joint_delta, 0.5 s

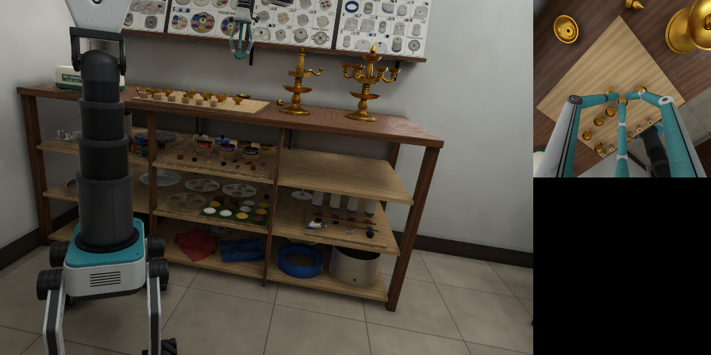R joints 84 80 -73 80 -93 99 12, 481 -558 1020, 0 1 -100, -98 21 0, 12, tips 0 -13 199, 11 6 200, -11 6 200. Torso joints 378. Base. Camera -1106 -106 1016, 87 -36 -33, -34 -93 10

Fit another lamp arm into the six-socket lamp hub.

R498501499495501497494501t500500500i500500500m499501500 B500502500
